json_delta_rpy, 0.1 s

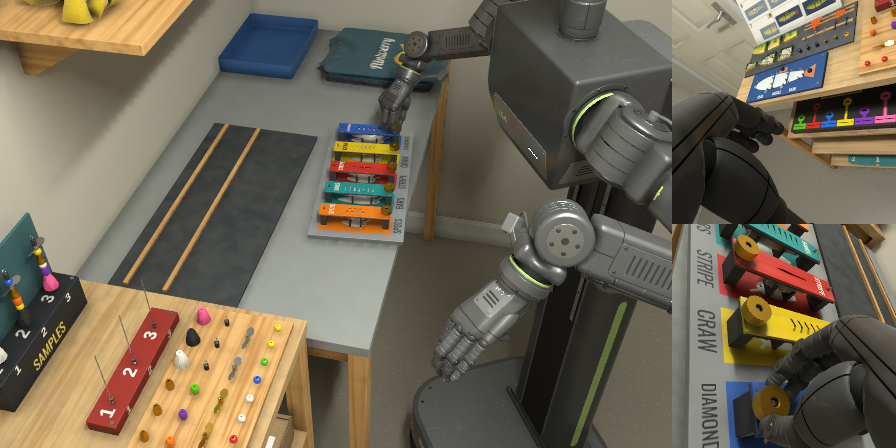R 145 -540 885, 0 1 -100, 87 48 0, 16, tips 10 24 104, 20 53 105, 5 53 104, -9 36 47, -18 35 43. L 380 388 1194, 0 0 -100, -99 -17 0, 81, tips 13 10 103, 18 -89 104, 3 -90 105, -11 -90 102, -24 -88 86. Base. Camera 698 927 1963, -19 -72 -67, -96 27 -2

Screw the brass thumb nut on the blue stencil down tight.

{"right": {"position": {"x": -0.1, "y": 0.6, "z": 0.2}, "rotation": {"roll": 0.5, "pitch": 0.1, "yaw": -0.2}, "grip": 0.03, "thumb": {"thumb_x": -8.9, "thumb_y": -13.0, "thumb_z": 3.0}, "index": {"index_x": 1.0, "index_y": 6.0, "index_z": 2.0}, "middle": {"middle_x": 0.0, "middle_y": 4.0, "middle_z": 2.0}}}
